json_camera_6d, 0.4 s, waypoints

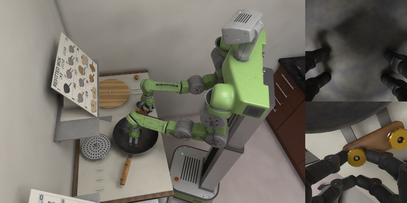R -38 58 1528, -3 63 77, -82 -46 35, 18, tips 18 -16 147, 18 18 147, -18 6 143, -18 -6 143. L -117 257 1456, -3 63 78, 17 -76 62, 70, tips 18 43 147, 18 -43 147, -18 -43 146, -18 43 146. Base. Camera 1327, 2 -63 -78
{"right": {"position": [-0.038, 0.058, 1.528], "rotation": [-0.578, 0.620, -0.530, -0.815, -0.464, 0.347], "gripper": 0.018, "thumb": [0.018, -0.016, 0.147], "index": [0.018, 0.018, 0.147], "middle": [-0.018, 0.006, 0.143], "ring": [-0.018, -0.006, 0.143]}, "left": {"position": [-0.117, 0.257, 1.456], "rotation": [-0.985, -0.147, 0.085, 0.168, -0.764, 0.622], "gripper": 0.070, "thumb": [0.018, 0.043, 0.147], "index": [0.018, -0.043, 0.147], "middle": [-0.018, -0.043, 0.146], "ring": [-0.018, 0.043, 0.146]}, "base": [0.000, 0.000, 0.000]}

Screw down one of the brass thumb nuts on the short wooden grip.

{"right": {"position": [-0.032, 0.069, 1.522], "rotation": [-0.993, 0.075, -0.093, -0.117, -0.770, 0.627], "gripper": 0.003, "thumb": [0.018, -0.005, 0.142], "index": [0.017, 0.000, 0.140], "middle": [-0.018, -0.003, 0.139], "ring": [-0.018, 0.002, 0.139]}, "left": {"position": [-0.115, 0.266, 1.465], "rotation": [-0.986, -0.143, 0.083, 0.164, -0.764, 0.624], "gripper": 0.069, "thumb": [0.018, 0.043, 0.147], "index": [0.018, -0.041, 0.147], "middle": [-0.018, -0.043, 0.148], "ring": [-0.018, 0.042, 0.148]}, "base": [0.000, 0.000, 0.000]}
